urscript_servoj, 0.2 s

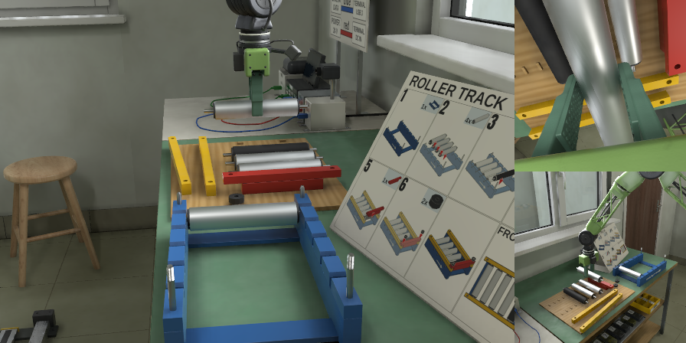R joints -6 47 99 0 34 28, 891 81 143, 0 0 -100, -39 -92 0, 37. Torso joints 699. Base. Camera 308 -1002 434, 45 83 -32, 88 -48 -2
servoj([-0.0968, 0.8176, 1.7214, 0.0019, 0.5982, 0.4965])
rq_move(165)
set_torso([0.699])
set_base([0.000, 0.000, 0.0000])

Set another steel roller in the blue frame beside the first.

servoj([-0.0502, 0.7814, 1.8058, -0.0082, 0.5551, 0.4747])
rq_move(254)
